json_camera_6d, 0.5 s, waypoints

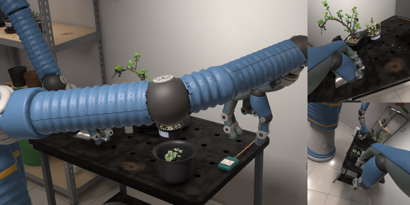R 280 94 1437, 6 92 40, -71 -24 67, 58, tips 26 33 198, 42 117 200, 11 117 199, -18 65 106. L -210 139 1906, 16 93 33, -56 36 -74, 10, tips 27 -57 197, 41 -94 199, 11 -91 199, -19 -69 91. Camera 949, -6 -91 -40
{"right": {"position": [0.280, 0.094, 1.437], "rotation": [-0.706, 0.323, -0.631, -0.705, -0.239, 0.667], "gripper": 0.058, "thumb": [0.026, 0.033, 0.198], "index": [0.042, 0.117, 0.200], "middle": [0.011, 0.117, 0.199], "ring": [-0.018, 0.065, 0.106]}, "left": {"position": [-0.210, 0.139, 1.906], "rotation": [0.812, 0.063, -0.581, -0.561, 0.365, -0.744], "gripper": 0.010, "thumb": [0.027, -0.057, 0.197], "index": [0.041, -0.094, 0.199], "middle": [0.011, -0.091, 0.199], "ring": [-0.019, -0.069, 0.091]}}

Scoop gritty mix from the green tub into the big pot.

{"right": {"position": [0.280, 0.094, 1.437], "rotation": [-0.707, 0.320, -0.631, -0.705, -0.237, 0.669], "gripper": 0.058, "thumb": [0.027, 0.034, 0.198], "index": [0.042, 0.116, 0.200], "middle": [0.011, 0.116, 0.199], "ring": [-0.018, 0.064, 0.106]}, "left": {"position": [-0.237, 0.011, 1.926], "rotation": [0.697, -0.086, -0.712, -0.660, 0.312, -0.683], "gripper": 0.000, "thumb": [0.030, -0.079, 0.189], "index": [0.040, -0.084, 0.196], "middle": [0.010, -0.081, 0.194], "ring": [-0.018, -0.068, 0.091]}}
